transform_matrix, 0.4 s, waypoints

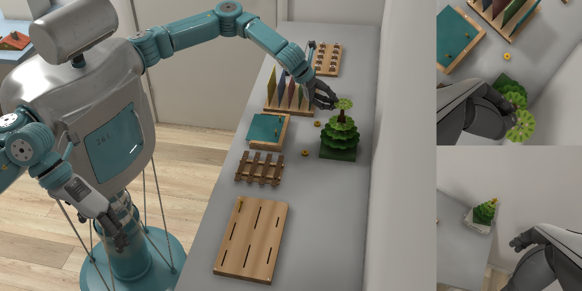R 496 -334 391, 0 0 -100, 100 0 0, 96, tips 15 -12 123, 21 106 124, 4 106 125. L 602 524 205, 87 32 -38, 42 -6 91, 0, tips 19 -54 118, 22 -65 128, 5 -62 126. Base. Camera 1097 -653 1133, -49 57 -66, 80 59 -8
right matrix: 0.000 1.000 0.000 0.496 1.000 0.000 0.002 -0.334 0.002 0.000 -1.000 0.391; gripper: 0.096; thumb: 0.015 -0.012 0.123; index: 0.021 0.106 0.124; middle: 0.004 0.106 0.125
left matrix: -0.269 0.417 0.868 0.602 0.945 -0.060 0.322 0.524 0.187 0.907 -0.378 0.205; gripper: 0.000; thumb: 0.019 -0.054 0.118; index: 0.022 -0.065 0.128; middle: 0.005 -0.062 0.126
base: 0.000 0.000 0.000

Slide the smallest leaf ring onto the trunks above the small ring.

left matrix: -0.265 0.416 0.870 0.601 0.943 -0.075 0.323 0.527 0.199 0.906 -0.373 0.196; thumb: 0.019 -0.062 0.114; index: 0.021 -0.058 0.126; middle: 0.005 -0.058 0.124
